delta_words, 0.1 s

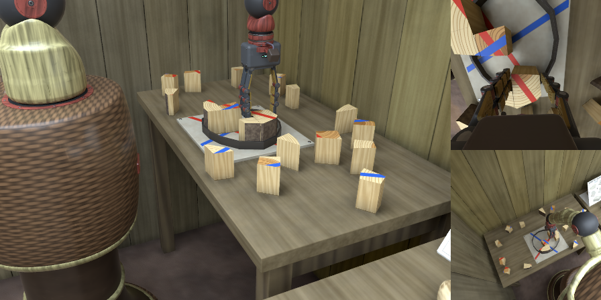R 87 408 1066, 1 100 0, 94 -1 35, 65. Base. Camera 497, -1 44 90, 100 1 0

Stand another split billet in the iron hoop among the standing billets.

R left 1 up 3 open 9 B500500500
